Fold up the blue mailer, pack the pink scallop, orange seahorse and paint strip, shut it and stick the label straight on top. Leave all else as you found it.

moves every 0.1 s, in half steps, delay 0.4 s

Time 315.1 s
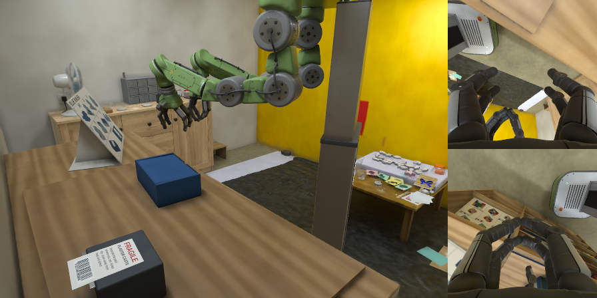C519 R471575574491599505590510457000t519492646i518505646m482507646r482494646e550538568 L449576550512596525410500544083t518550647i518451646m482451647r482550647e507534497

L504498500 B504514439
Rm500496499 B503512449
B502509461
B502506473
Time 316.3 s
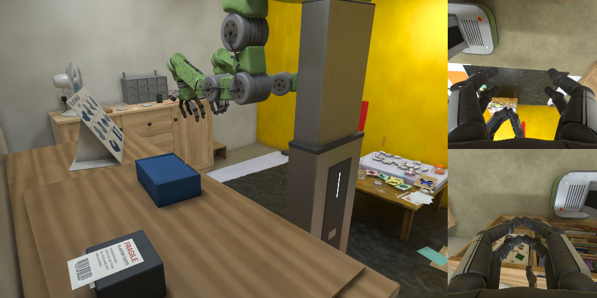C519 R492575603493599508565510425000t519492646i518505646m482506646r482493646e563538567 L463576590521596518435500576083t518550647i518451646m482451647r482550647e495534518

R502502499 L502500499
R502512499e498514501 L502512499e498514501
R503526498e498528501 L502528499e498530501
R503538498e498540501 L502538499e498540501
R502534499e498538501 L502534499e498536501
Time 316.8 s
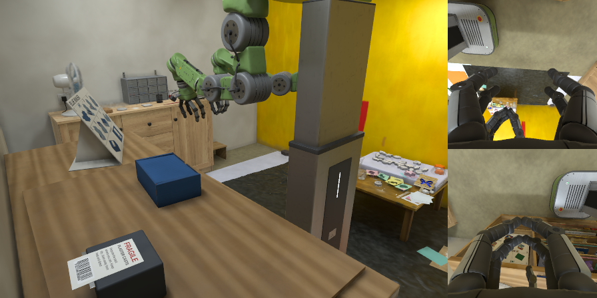C519 R492575603493599508565510425000t519492646i518505646m482506646r482493646e563538567 L463577590521596518434500576083t518550647i518451646m482451647r482550647e495534518

R500522500 L502522499e498524501
Rm500497498
hold
L503498498
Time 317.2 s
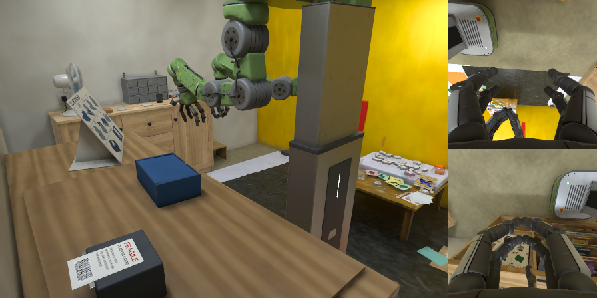C519 R493581603493599508565510425000t519492646i518505646m482506646r482493646e563543567 L463583590521596518434500576083t518550647i518451646m482451647r482550647e495539518

R503500498
Rr500503499
L497498490499498503500t500494500i500506500m500506500r500495500
L489494476496492505500t500488500i500511500m500511500r500489500
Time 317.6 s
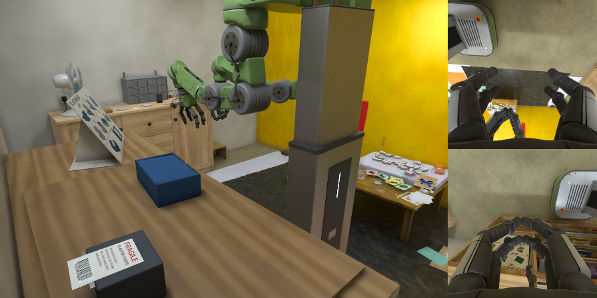C519 R492583603493599508565510425000t519492646i518505646m482506646r482493646e563546567 L463584590521596518434500576083t518550647i518451646m482451647r482550647e495542518

L477490451492484509500t500488500i500512500m500512500r500488500
L463486427488476516500i500512500m500512500r500488500
Re498498501 L452484407486472520500t500493500i500512500m500512500r500488500e513512463
Re498496501 L447482401484470521500t500489500i500512500m500512500r500488500e511518466
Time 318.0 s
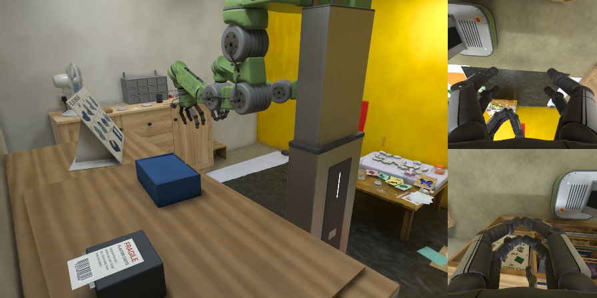C519 R492583603493599508565510425000t519492646i518505646m482507646r482493646e563546567 L462584589519596518434499575078t518547647i518453646m482453647r482548647e496542518

L447482401484468521500t500488500i500512500m500512500r500488500
L448482403482468521500t500488500i500506500m500505500r500493500
Rt500502499 L447482401482468521500t500494500i500505500m500505500r500494500
L447482401482468521500t500499500i500502500m500502500r500498500
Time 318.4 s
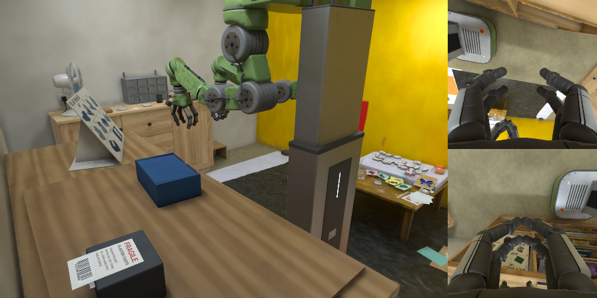C519 R493583603493599508565510425000t519492646i518505646m482507646r482493646e563546567 L453582573506599513422497563051t518535647i518468647m482468647r482533647e498543512

Rm500496499 L447482401482468521500t500495499i500509498m500510498r500490498
Rr500504499 L447482401482468521500t500498500i500502500m500502500r500498500
L447484401482468521500t500495499i500505499m500505499r500494499
L447484401482468521500t500501500i500498501m500498501r500502501
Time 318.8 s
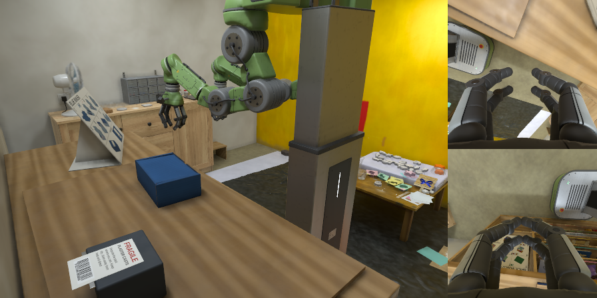C519 R492583603493599508565510425000t519492646i518505646m482507646r482493646e563545567 L441578553490599501411490544030t518522647i518476647m482476647r482524647e501544505

L445482402482468521500
L445482402482468521500
L445482402482468521500
L448482403482468521500r500501500
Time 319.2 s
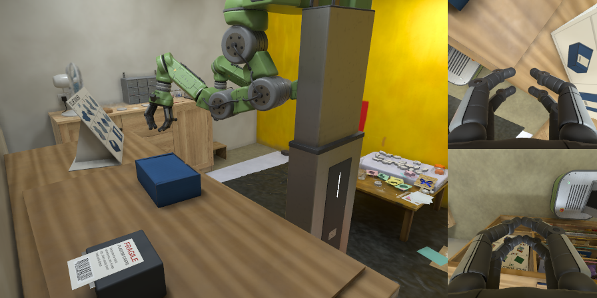C519 R493583603493599508565510425000t519492646i518505646m482507646r482494646e563545567 L430575533477596487405481525022t518519646i518481646m482481646r482518646e501546501

L447484401483468523500
L450484400483468523500
L458488397483466523500
L470492393482466524500
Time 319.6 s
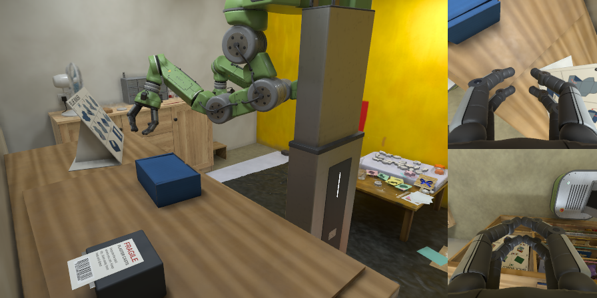C519 R492583603493599508565510425000t519492646i518505646m482507646r482494646e563545567 L418571513469590470405469506025t518521646i518479647m482480647r482520647e499549500

L485502389481466522500
L501506387481468522500
L512512387482468524500
Rr500503498 L518514389483468523500
